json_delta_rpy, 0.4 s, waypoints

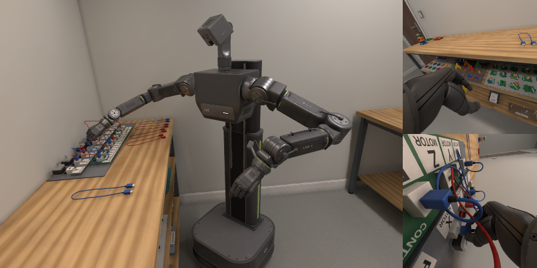R 501 -596 55, 53 -47 -71, 77 62 16, 3, tips 6 29 103, 14 51 105, 6 38 53, -8 36 47, -19 35 43. L 425 299 50, -1 -48 -88, -100 0 1, 17, tips 12 -19 104, 13 -60 105, 5 -36 62, -8 -34 56, -18 -33 50. Base. Camera 994 679 526, -69 -63 -36, -65 76 -6

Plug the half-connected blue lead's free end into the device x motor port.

{"right": {"position": {"x": -2.5, "y": -1.3, "z": -4.1}, "rotation": {"roll": 2.1, "pitch": -5.7, "yaw": -2.2}, "grip": 0.00, "thumb": {"thumb_x": 11.3, "thumb_y": 32.1, "thumb_z": -16.5}, "index": {"index_x": 7.1, "index_y": -34.0, "index_z": -20.0}, "middle": {"middle_x": 0.0, "middle_y": -0.8, "middle_z": 0.1}, "ring": {"ring_x": -0.1, "ring_y": 0.1, "ring_z": -0.7}, "little": {"little_x": 0.1, "little_y": 0.0, "little_z": -0.8}}, "left": {"position": {"x": 0.3, "y": -0.6, "z": 0.1}, "rotation": {"roll": 0.1, "pitch": 0.0, "yaw": 0.0}, "thumb": {"thumb_x": -0.2, "thumb_y": 0.0, "thumb_z": 0.5}, "index": {"index_x": -0.1, "index_y": 0.0, "index_z": 0.0}, "middle": {"middle_x": 0.0, "middle_y": 0.4, "middle_z": 0.4}, "ring": {"ring_x": 0.0, "ring_y": -0.1, "ring_z": 0.3}, "little": {"little_x": 0.2, "little_y": 0.0, "little_z": 0.0}}, "base": {"forward": -0.1, "left": -0.1, "turn_left": 0.0}}
